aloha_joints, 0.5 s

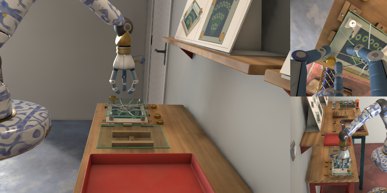R joints -41 29 -15 98 8 52 114, 480 236 81, 3 0 -100, -2 -100 0, 37, tips 0 -26 147, 23 13 146, -23 13 146. Torso joints 498. Base. Camera 462 -717 342, 11 95 -29, 99 -10 6
[-0.719, 0.511, -0.264, 1.714, 0.147, 0.904, 1.994, 0.26, 0.000, -0.026, 0.147, 0.023, 0.013, 0.146, -0.023, 0.013, 0.146, 0.498, 0.000, 0.000, 0.000]

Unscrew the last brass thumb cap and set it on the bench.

[-0.923, 0.498, -0.463, 1.864, 0.292, 0.849, 2.871, 0.26, 0.000, -0.026, 0.146, 0.022, 0.013, 0.146, -0.023, 0.012, 0.146, 0.498, 0.000, 0.000, 0.000]
